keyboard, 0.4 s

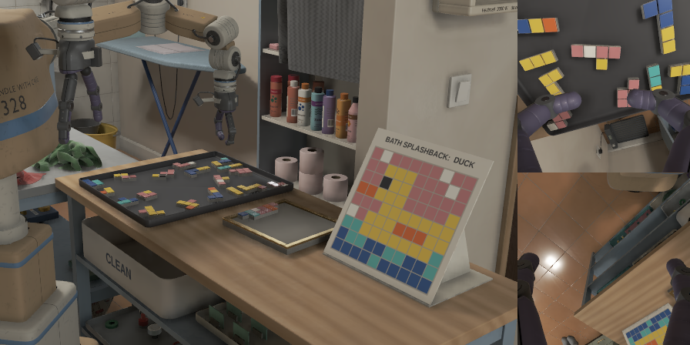R -301 331 1246, 0 100 0, 17 0 98, 126, tips 0 -74 146, 0 74 147. L -86 571 1971, 0 100 0, -35 0 94, 42, tips 0 30 130, 0 -29 131. Base. Camera 688, 0 32 95, 100 -1 0

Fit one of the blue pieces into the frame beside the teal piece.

R> a1 w1 L> d2 w28 q1 x7 thumb 0 -5 -1 index 0 4 -1
